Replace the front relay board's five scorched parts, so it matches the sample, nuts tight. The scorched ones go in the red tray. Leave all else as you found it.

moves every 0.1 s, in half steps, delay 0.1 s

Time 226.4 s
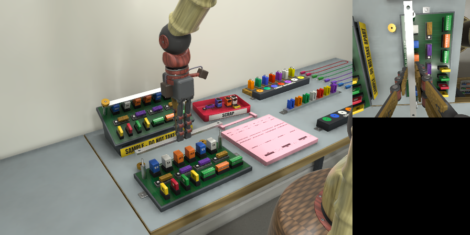C527 R498616454500600501550501413016e549474398

R505512494
hold
hold
R504494498
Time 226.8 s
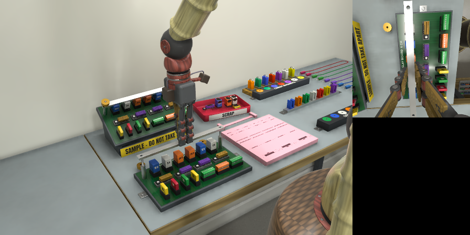C527 R499619452500600500550500413016e549475398

hold
hold
R503500500
R503502500
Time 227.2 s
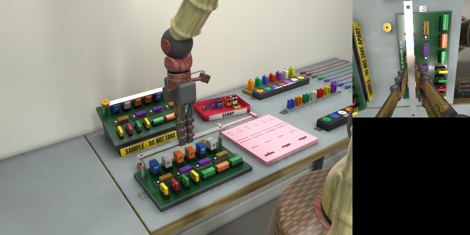C527 R499619451500600500550500413016e549475397

R503504500
R503506500
hold
hold
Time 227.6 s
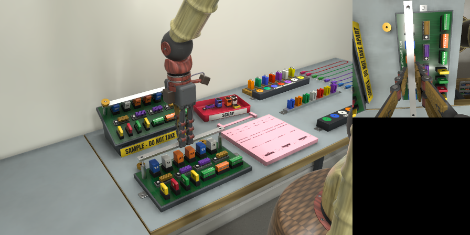C527 R499620452500600500550500413016e549475398

R503496500499500502500
hold
hold
hold
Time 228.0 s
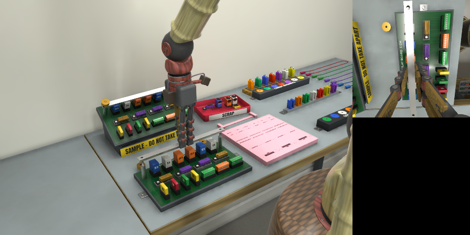C527 R499621452500600500550500414016e549476399

R503510500
R503522500
R504524498
R503516500
R503506500
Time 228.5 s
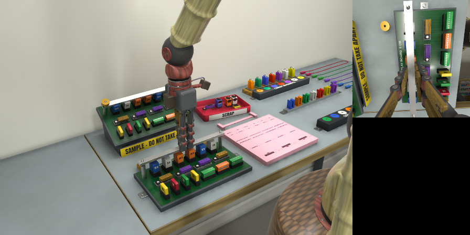C527 R499624452500600499550499414016e547477400

hold
hold
R504498498500500500518
hold
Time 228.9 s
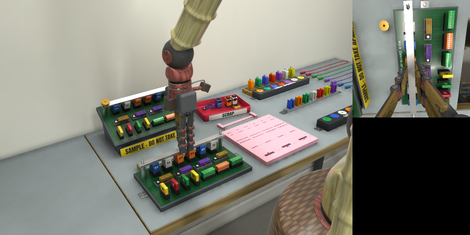C527 R499626452500600500550500414016e547478401

hold
hold
hold
hold
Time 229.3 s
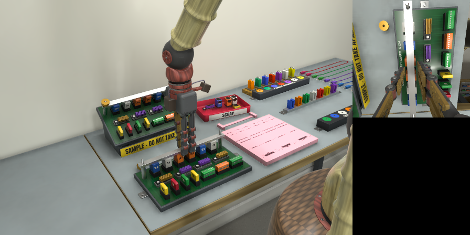C527 R499626452500600500550500414035e547478401

R502492501
R503478502
R507462508502506501500
R518458526502528501500
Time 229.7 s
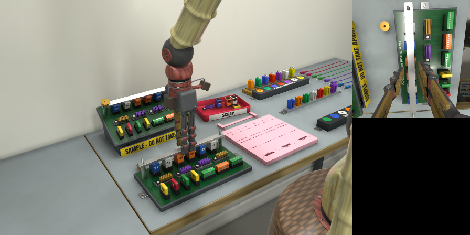C527 R499624452500600500550500413035e547477400

R530466546500554500500
R538480565498580499500
R540494569500594500500
R538506568501602498500
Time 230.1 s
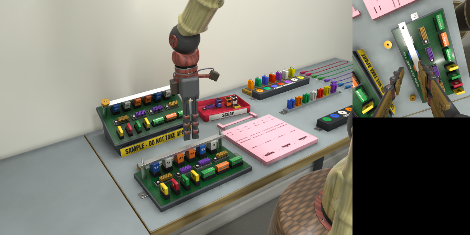C527 R505618462500600500511500401035e551476402

R539512564501602498500
R536520561501602498500
R536532558503600500500
R530548549503590500500
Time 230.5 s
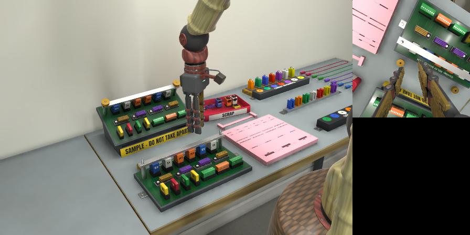C527 R512622475500600499444500417035e552479410

R525558537503574500500
R515552519500544500500
R506540505500518500500
R501518498
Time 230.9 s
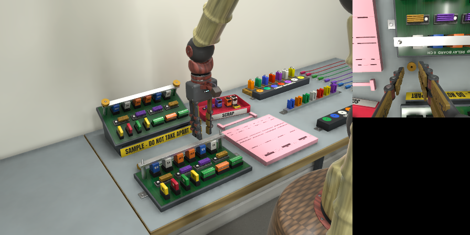C527 R515633482500600499414500449035e551486419

R502506497
hold
hold
hold
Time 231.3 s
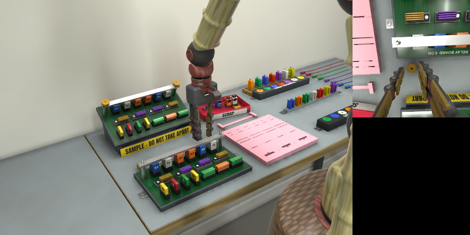C527 R516635482500600500414500449035e551488420

R500510500
R500522500
R501528498
R501522498
R501510498502500501500
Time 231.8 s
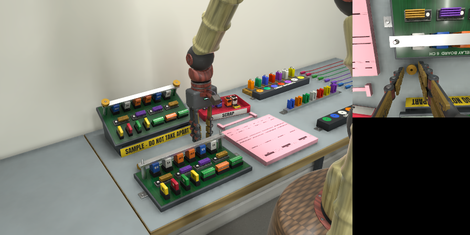C527 R515639482500600500414500449035e549490422

hold
R503496500
hold
hold
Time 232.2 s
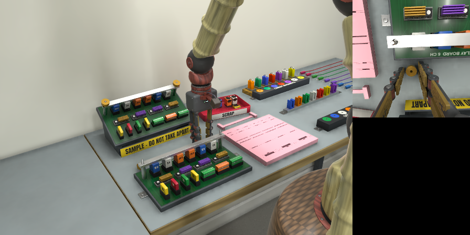C527 R515640482500600500414500449035e549491423

R501498498500500500480
R501496498
hold
R503496500
hold
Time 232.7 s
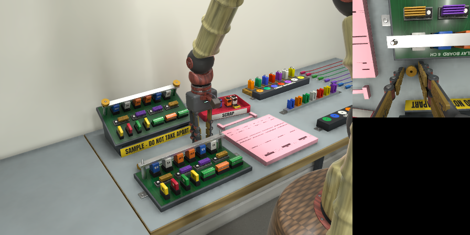C527 R515640482500600500414500449035e549491422

hold
hold
hold
hold
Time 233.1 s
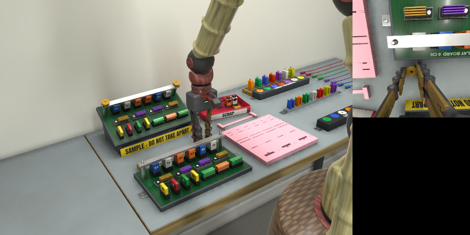C527 R515640482500600500414500449025e549491423

hold
hold
hold
R501486498500496500500
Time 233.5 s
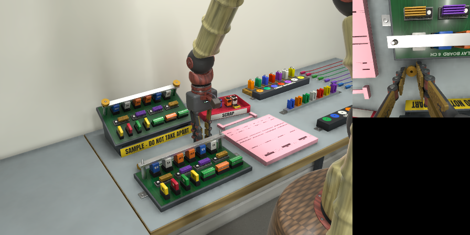C527 R515640482500600500414500449024e549491423

R504464498500488500500
R504448498500464500500
R506444495500432500500
R509452492500408500500
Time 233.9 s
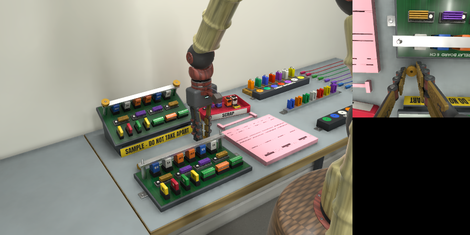C527 R515635482500600500420500440024e551488420

R508456493500398500500
R512462491497396500500
R513464490497396500500
R514466488500396500500
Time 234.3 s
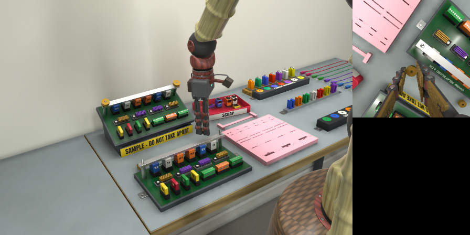C527 R517627480500600500474500403024e553483416

R514466485500396500500
R515466484500396500500
R518468484499396502500
R519470485499394502500
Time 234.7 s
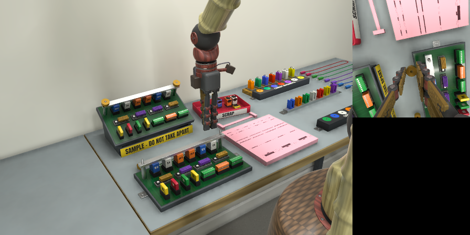C527 R519621478500600500544500410024e556478411

R522472482500394500500
R523474480500394500500
R524476476498396499500
R525486474498406499500
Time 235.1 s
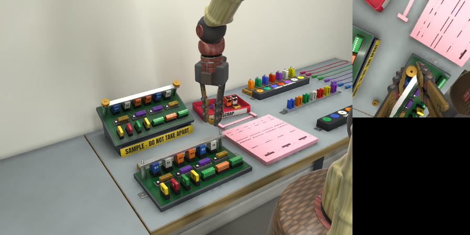C527 R523615474499600500593501463024e560475406

R528500474500422500500
R524514478499448502500
R514520488499474502500
R504518498
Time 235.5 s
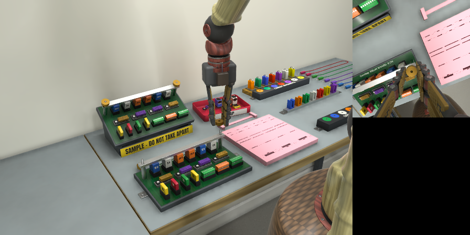C527 R528615469500600500599500517024e563473403

hold
hold
hold
R502496497
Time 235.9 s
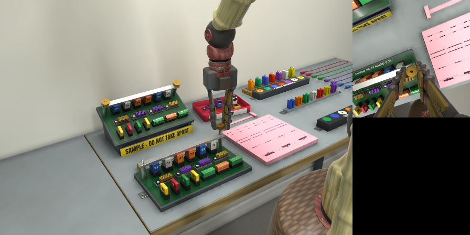C527 R528618469500600499598500520024e562474404

hold
R501500498
R501502498501500498500
R501504498
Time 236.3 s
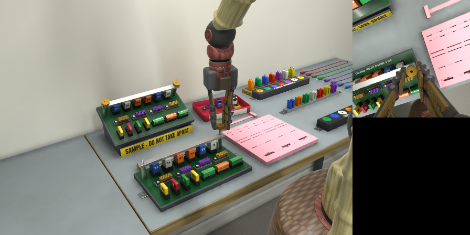C527 R528618469500600500598501520024e562474404

R501506498
hold
hold
hold
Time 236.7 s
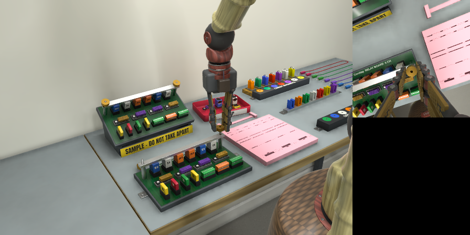C527 R528620469500600500598500520024e561474405

R504498498
hold
R503500500
R501502498
R501506498
R501508498
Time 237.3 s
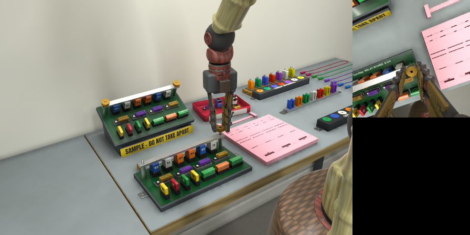C527 R528620469500600500598500520024e561475405

R503506500500524500500
R504502498500568500500
R504500498500604500500
R504500498500618500500
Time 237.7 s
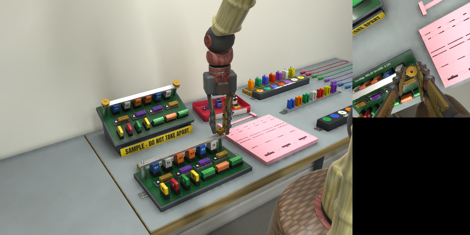C527 R528622469500600500600500501024e561475406

R504500498500620500500
R502500497501620498500
R502500497501620498500
R502500497501620498500
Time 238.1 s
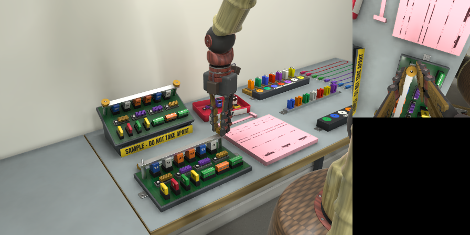C527 R528622469500600500569500427024e561475406

R502500497500620500500
R502500497500620500500
R502500497500620500500
R502500497500620500500
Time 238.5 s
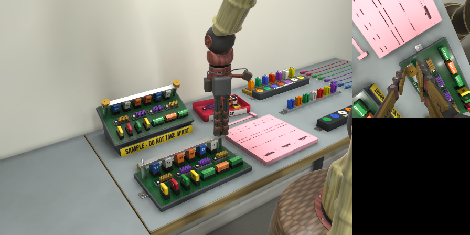C527 R528622470500600500493500400024e561475406

R502500497501618498500
R502500497501618498500
R502500497501620498500
R502500497501620498500
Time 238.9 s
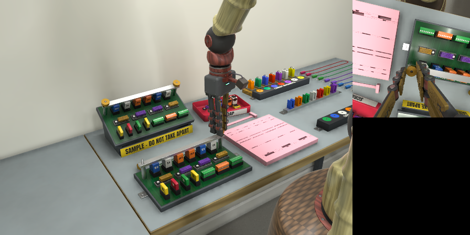C527 R529622469500600500422500437024e561476406

R501500498501620498500
R501500498501620498500
R501500498501620498500
R501500498501620498500
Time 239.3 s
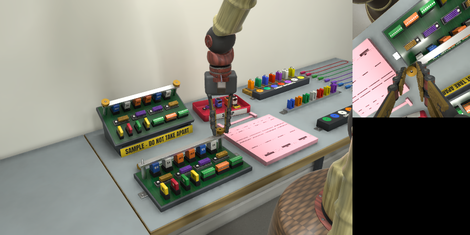C527 R529622469500600500401500515024e561476406

R501500498501620498500
R501500498501620498500
R501500498501620498500
R501500498500620500500
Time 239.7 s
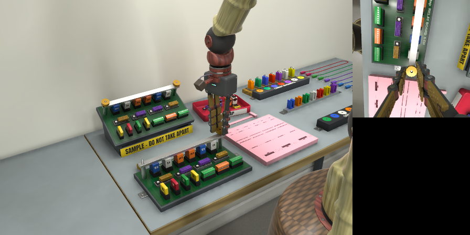C527 R529622469500600500444500583024e561476406

R503500500500620500500
R503500500501620498500
R503500500501618498500
R503500500501618498500
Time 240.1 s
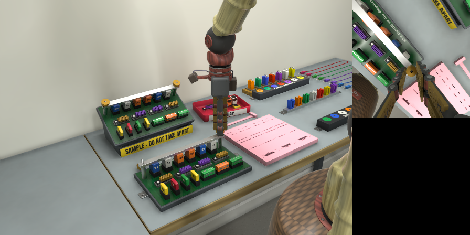C527 R528622469500600500523500597024e561476406

R503500500501596498500
R503500500501552498500
hold
hold
